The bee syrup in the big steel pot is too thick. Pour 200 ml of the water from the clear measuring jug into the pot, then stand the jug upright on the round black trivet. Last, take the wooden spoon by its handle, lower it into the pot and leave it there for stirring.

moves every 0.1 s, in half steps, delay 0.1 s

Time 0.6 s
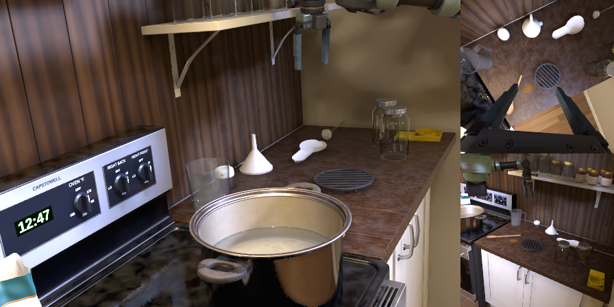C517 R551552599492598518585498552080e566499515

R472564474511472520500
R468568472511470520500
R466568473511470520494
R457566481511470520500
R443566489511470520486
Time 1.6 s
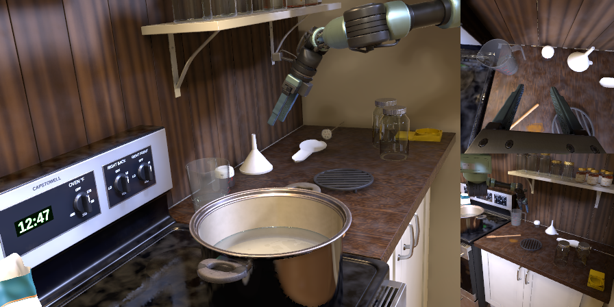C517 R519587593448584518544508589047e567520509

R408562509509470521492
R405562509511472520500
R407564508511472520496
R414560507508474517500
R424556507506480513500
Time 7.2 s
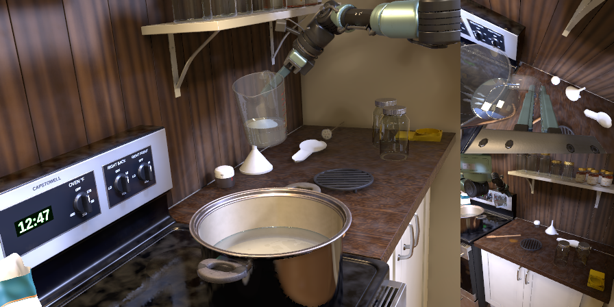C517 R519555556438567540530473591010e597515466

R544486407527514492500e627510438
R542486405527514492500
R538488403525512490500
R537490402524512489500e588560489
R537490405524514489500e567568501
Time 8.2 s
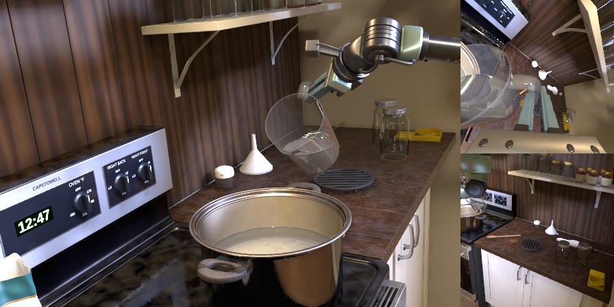C517 R538550507465543583533423554010e635534457

R494494477522502485500
R489496480518502488500
R489498483517500489500
R490498485517500492500
R492498486515500493500
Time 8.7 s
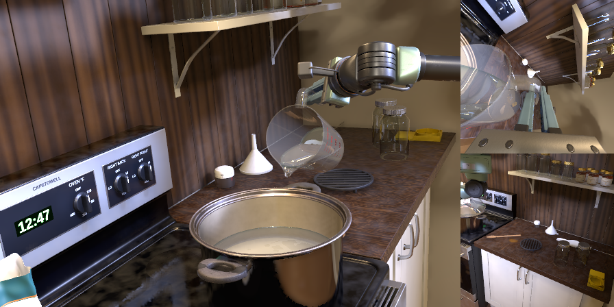C517 R535549503470532590525412540010e629537458

R493500488512500493500
R493500488511498491500
R493500488512500493500
R493502488511500494500
R494502489509500495500
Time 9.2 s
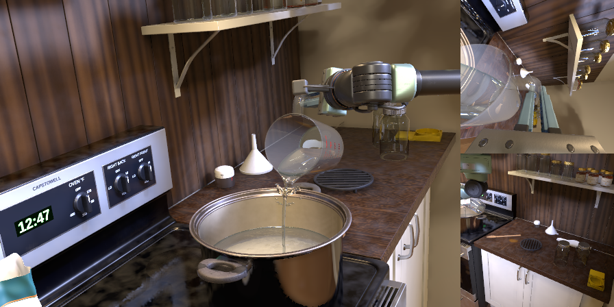C517 R533550499472522593518406528010e624538460

R495500491506500495500
R497500492506500495500
hold
hold
R500498500
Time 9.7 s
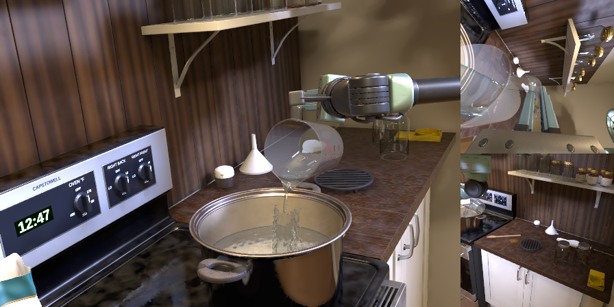C517 R532550498472520594516404525010e622538460

hold
hold
hold
hold
hold
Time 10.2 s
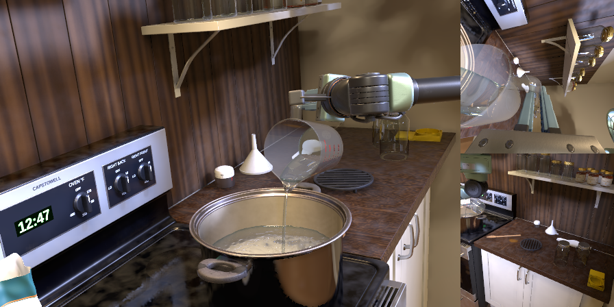C517 R532550498472520594516404525010e622538460

hold
hold
hold
hold
hold
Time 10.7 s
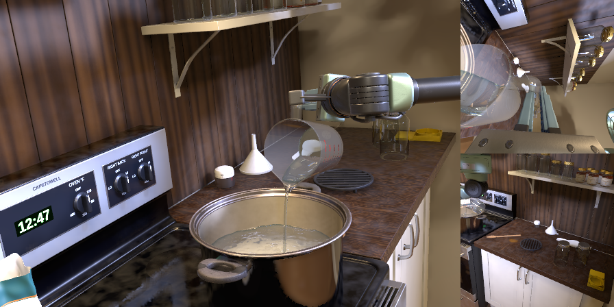C517 R532550498472520594516404525010e622538460

hold
hold
hold
hold
hold
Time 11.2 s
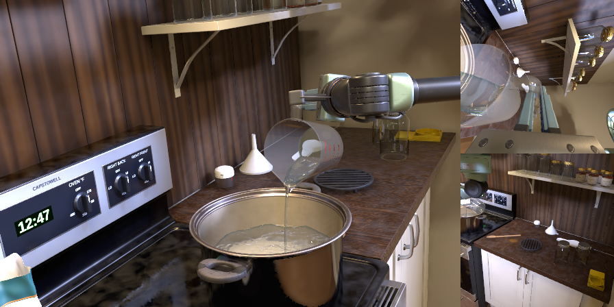C517 R532550498472520594516404525010e622538460

R502498503497500502500
R506498508492500506500
R511498517485500510500
R514496524479500512500
R519498531474502515500
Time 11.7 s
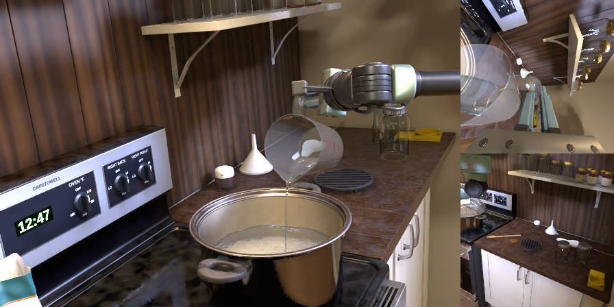C517 R534550501470528591522409535010e627537459

R524500537472504520500
R529502546472508520500
R536504555475512520500
R543510568476518519500
R548512577478524517500
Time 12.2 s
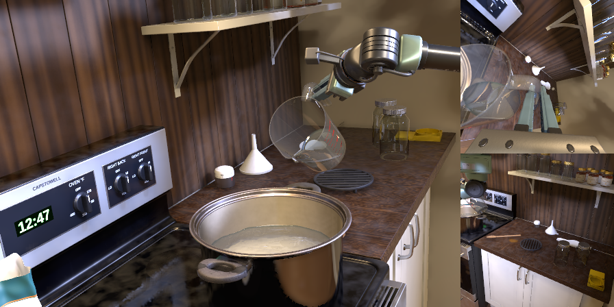C517 R544552518473547584544428554010e635536457

R549512578479526519500
R549514578479526519500
R551516577482528519500
R550516576482528519500
R550516573483526521500
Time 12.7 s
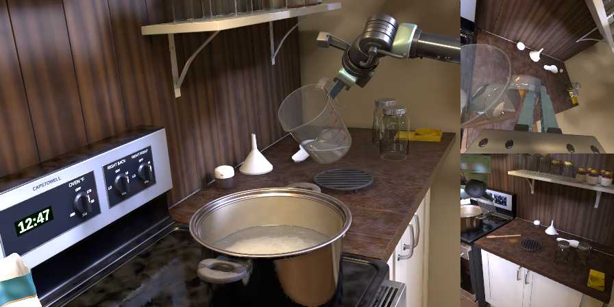C517 R556556537483557580567446552010e635535457

R549518568485526522500
R548518567486526524500
R548520567486528524500
R549530568487528523500
R547538570491528520500
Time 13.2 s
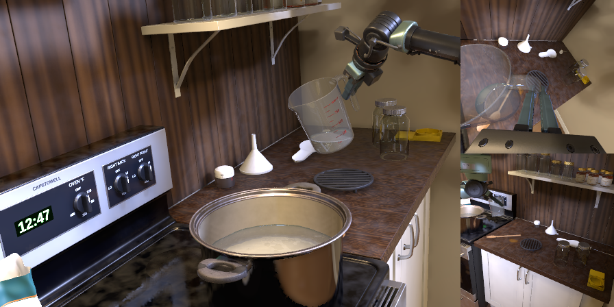C517 R570562556490565575588469538010e630536458

R549548571494530518500
R549558571495534517500
R547564572497534515500
R546566574497534515500
R543568573498534514500
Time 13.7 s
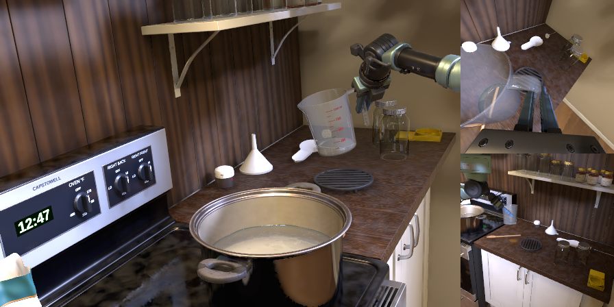C517 R583578576504567574598485509010e617543464

R542568572500534516500
R540568570500534516500
R536568571500534516500
R532570569502532516500
R528570562504530515500e466540560
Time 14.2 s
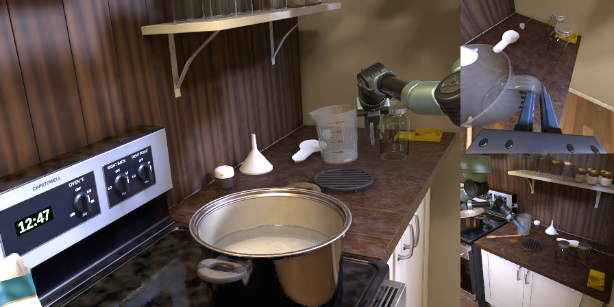C517 R594598596519569570597498476010e601553479

R522568547503522510500e480536552
R513564533502516509500e490526539
R505556516
R501544504500502503500
R500530500
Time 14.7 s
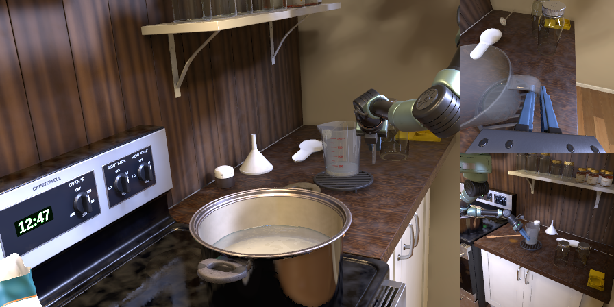C517 R597615604525569568593503463010e598560488

R497518500
hold
R500500500501500502500
hold
hold
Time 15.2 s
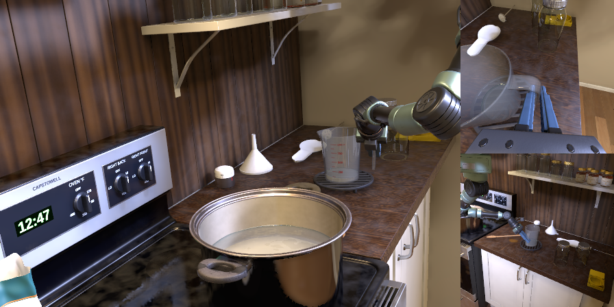C517 R597617604524569568593504463010e598560488

R500500500500500500523
hold
hold
hold
R499500498
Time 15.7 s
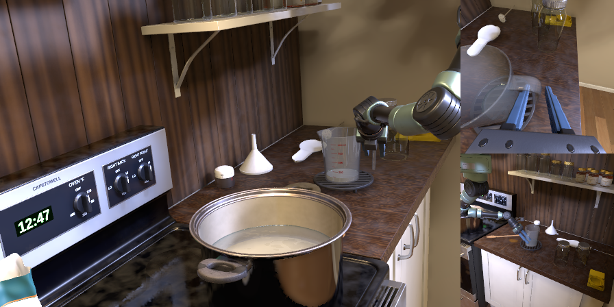C517 R597617604524569568593504463033e598560488

R498494494
R494486487
R490472472
R484458457
R479446445
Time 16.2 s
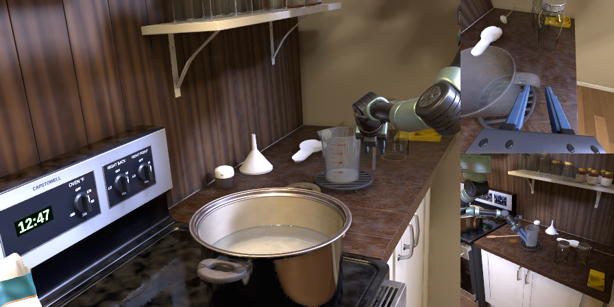C517 R595611599524569568593504463033e598555483

R474442439498498501500e517458448
R464454439494494499500
R452470443492490499500
R439494452486484498500
R428516460480478501500
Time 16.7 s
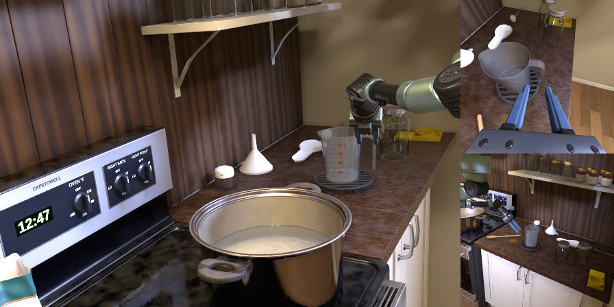C517 R581602582517575564596501473033e601545472

R420532464477474500500
R417536466477472500500e477492513
R417538466474470500500e474494518
R417538466474470500497
R417538466476470501500
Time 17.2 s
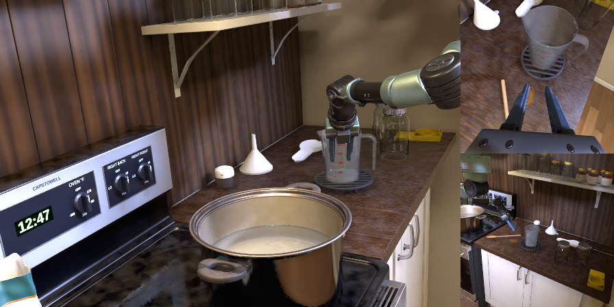C517 R559612572502588548600497500030e594541476

R420538466476472501500
R427542469477474500500
R436546474480478501500
R453552486486484501500
R469554496491488502500
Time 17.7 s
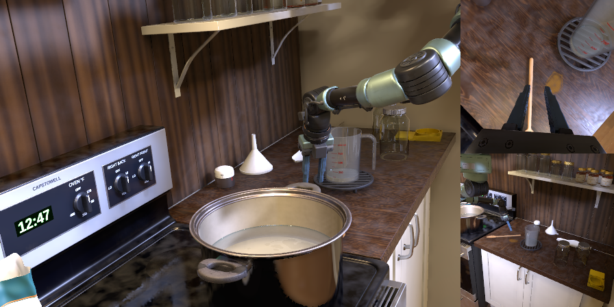C517 R543623566495595532598499519030e586541485

R484548502
R495538504
R501522504
hold
hold
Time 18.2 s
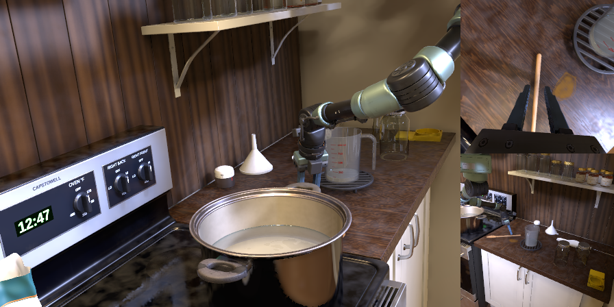C517 R541631566493595531598500522030e585545488

hold
R499506498
R499516498
R502524499
R502528499
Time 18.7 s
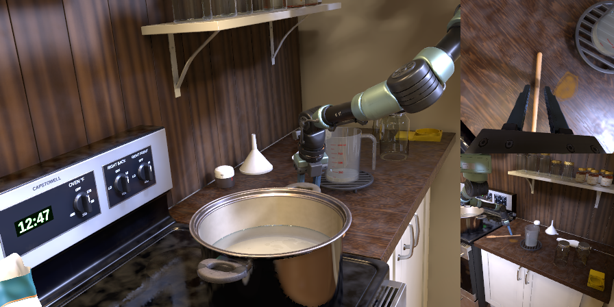C517 R541634566493595531598500522030e585546489

R500524497
R500516500
R500508500
hold
R500500500
